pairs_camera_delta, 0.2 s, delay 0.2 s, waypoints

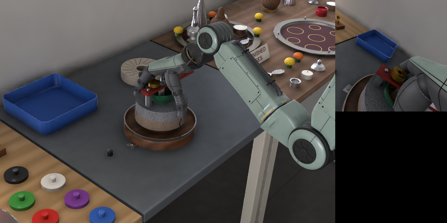R -21 -24 1430, -13 85 50, -75 -41 51, 115, tips 20 -21 143, 28 132 146, 5 131 147, -16 126 145. Base. Camera 854, 4 -84 -55

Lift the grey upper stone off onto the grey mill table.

position x=+1 y=-9 z=-7 rotation rx=+0.4 ry=+0.0 rz=-0.6 thumb thumb_x=-4 thumb_y=+31 thumb_z=+5 index index_x=-2 index_y=-34 index_z=+7 middle middle_x=+1 middle_y=-17 middle_z=+2 ring ring_x=+1 ring_y=-11 ring_z=+2 | base forward=+0 left=+0 turn_left=+0.0
